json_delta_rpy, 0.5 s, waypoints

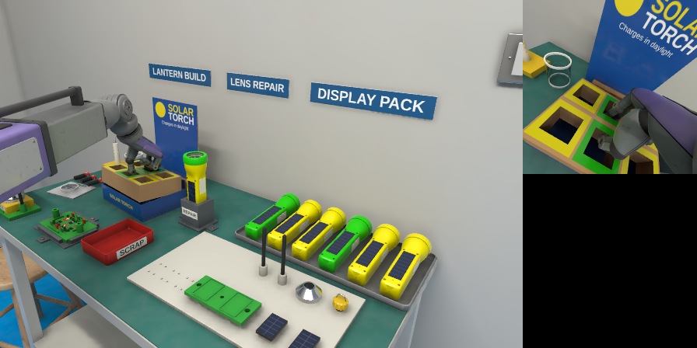R 676 391 89, -14 20 -97, 99 0 -14, 24, tips 16 27 122, 24 66 123, 6 67 123, -8 28 65, -17 31 57. Base. Camera 165 -515 490, 70 61 -37, 67 -75 2

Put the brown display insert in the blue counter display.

{"arm": {"position": {"x": 4.2, "y": 0.6, "z": -4.6}, "rotation": {"roll": -0.1, "pitch": -2.6, "yaw": 1.0}, "grip": 0.11, "thumb": {"thumb_x": 2.4, "thumb_y": 13.0, "thumb_z": -4.0}, "index": {"index_x": -1.0, "index_y": -6.9, "index_z": -1.6}, "middle": {"middle_x": -0.3, "middle_y": -5.6, "middle_z": -1.9}, "ring": {"ring_x": -0.2, "ring_y": 0.1, "ring_z": -1.0}, "little": {"little_x": 0.6, "little_y": -0.1, "little_z": 1.6}}, "base": {"forward": -0.1, "left": 0.0, "turn_left": 0.0}}
